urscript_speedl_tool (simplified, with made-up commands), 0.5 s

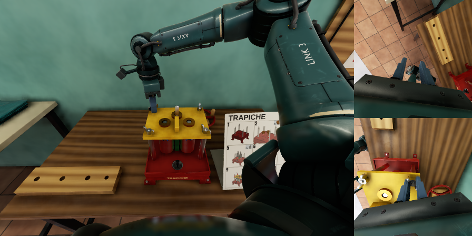R -89 284 404, 0 100 0, -29 0 96, 16. L -451 190 -5, -20 96 17, 62 -1 78, 34. Base. Head -32 40. Camera 545, 0 64 77, 100 0 0

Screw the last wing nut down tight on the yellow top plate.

right: speedl(in_tool([0.000, 0.000, 0.000, 0.00, 0.00, 0.25]), a=5)
right: rq_move(239)
left: speedl(in_tool([0.000, 0.000, 0.000, 0.00, 0.00, 0.00]), a=5)
left: rq_move(176)
set_base([0.000, 0.000, 0.000])
set_head([0.00, 0.00])
